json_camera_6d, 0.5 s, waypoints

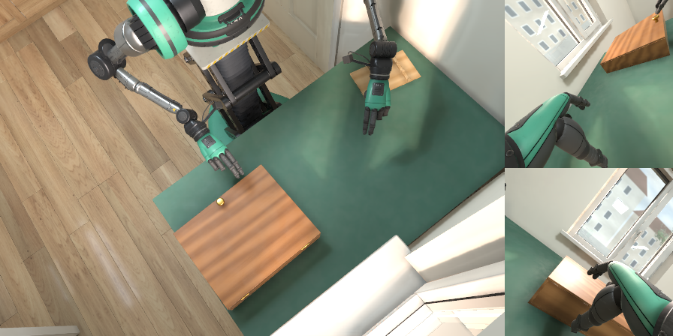R -66 -3 1382, 47 71 52, 41 35 -84, 90, tips 15 -5 125, 24 100 126, 7 100 126, -10 40 66, -21 39 59. L 378 -163 1372, 9 56 82, 17 -82 54, 96, tips 15 10 124, 24 -102 126, 7 -103 126, -10 -40 66, -21 -39 60. Base. Camera 2203, -12 -33 -93
{"right": {"position": [-0.066, -0.003, 1.382], "rotation": [0.780, -0.613, 0.127, 0.411, 0.348, -0.843], "gripper": 0.090, "thumb": [0.015, -0.005, 0.125], "index": [0.024, 0.100, 0.126], "middle": [0.007, 0.100, 0.126], "ring": [-0.010, 0.040, 0.066], "little": [-0.021, 0.039, 0.059]}, "left": {"position": [0.378, -0.163, 1.372], "rotation": [-0.981, -0.094, 0.170, 0.173, -0.821, 0.544], "gripper": 0.096, "thumb": [0.015, 0.010, 0.124], "index": [0.024, -0.102, 0.126], "middle": [0.007, -0.103, 0.126], "ring": [-0.010, -0.040, 0.066], "little": [-0.021, -0.039, 0.060]}, "base": [0.000, 0.000, 0.000]}

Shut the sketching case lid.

{"right": {"position": [-0.066, -0.002, 1.382], "rotation": [0.780, -0.613, 0.127, 0.411, 0.347, -0.843], "gripper": 0.096, "thumb": [0.016, -0.012, 0.123], "index": [0.024, 0.106, 0.125], "middle": [0.006, 0.106, 0.126], "ring": [-0.010, 0.040, 0.066], "little": [-0.021, 0.039, 0.059]}, "left": {"position": [0.378, -0.163, 1.372], "rotation": [-0.981, -0.094, 0.170, 0.173, -0.821, 0.544], "gripper": 0.095, "thumb": [0.016, 0.013, 0.123], "index": [0.024, -0.106, 0.125], "middle": [0.006, -0.106, 0.125], "ring": [-0.010, -0.040, 0.066], "little": [-0.021, -0.039, 0.059]}, "base": [-0.042, 0.000, 0.000]}
